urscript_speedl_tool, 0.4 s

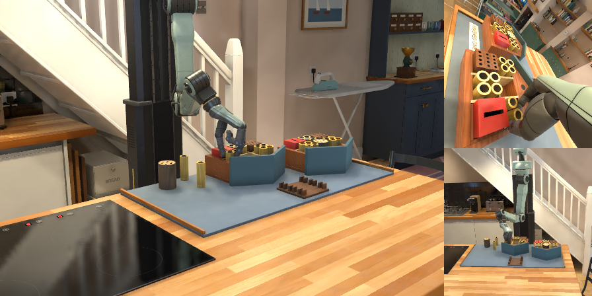R 27 459 1725, -6 99 -15, 99 5 -10, 13, tips 20 33 149, 21 76 150, 8 53 81, -13 50 72. Base. Camera 1494, 0 25 97, 100 0 0

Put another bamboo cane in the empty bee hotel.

speedl(in_tool([0.000, 0.000, 0.000, 0.00, 0.00, 0.00]), a=5)
rq_move(224)
set_thumb([-0.002, -0.012, 0.001])
set_index([0.000, 0.014, 0.002])
set_middle([0.000, 0.000, 0.000])
set_ring([0.000, 0.002, -0.001])
set_base([0.000, 0.000, 0.000])
